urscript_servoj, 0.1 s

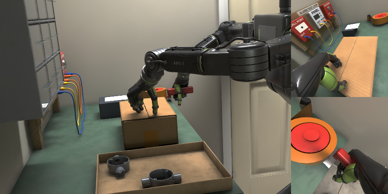R joints 90 85 -115 111 59 -67 118, 381 -456 -14, 7 34 -94, 19 -93 -32, 0, tips 14 22 127, 20 30 101, 6 32 77, -8 26 74, -18 27 77. L joints 87 39 -89 89 93 -49 13, 546 76 121, -14 -19 -97, -77 64 -1, 49, tips 15 -15 124, 23 -78 125, 6 -78 125, -10 -40 66, -22 -39 60. Torso joints 370. Base. Camera 559 1201 450, -1 -97 -24, -100 3 -8
servoj([1.5653, 1.4863, -1.9988, 1.9353, 1.0362, -1.1716, 2.0586]) # right
rq_move(255) # right
set_thumb([0.014, 0.022, 0.127]) # right
set_index([0.020, 0.030, 0.101]) # right
set_middle([0.006, 0.032, 0.077]) # right
set_ring([-0.008, 0.026, 0.074]) # right
set_little([-0.018, 0.027, 0.077]) # right
servoj([1.5174, 0.6839, -1.5604, 1.5608, 1.6201, -0.8560, 0.2314]) # left
rq_move(126) # left
set_thumb([0.015, -0.015, 0.124]) # left
set_index([0.023, -0.078, 0.125]) # left
set_middle([0.006, -0.078, 0.125]) # left
set_ring([-0.010, -0.040, 0.066]) # left
set_little([-0.022, -0.039, 0.060]) # left
set_torso([0.370])
set_base([0.000, 0.000, 0.0000])

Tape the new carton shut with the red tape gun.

servoj([1.6241, 1.5231, -1.9235, 1.9777, 1.0940, -1.2741, 1.9863]) # right
set_thumb([0.015, 0.035, 0.125]) # right
set_index([0.021, 0.022, 0.093]) # right
set_middle([0.006, 0.032, 0.070]) # right
set_ring([-0.008, 0.028, 0.069]) # right
set_little([-0.014, 0.025, 0.069]) # right
servoj([1.5096, 0.6824, -1.5664, 1.5607, 1.6209, -0.8574, 0.2304]) # left
rq_move(116) # left
set_thumb([0.014, -0.014, 0.124]) # left
set_middle([0.007, -0.083, 0.127]) # left
set_little([-0.021, -0.039, 0.060]) # left
set_base([0.000, 0.000, -0.0002])
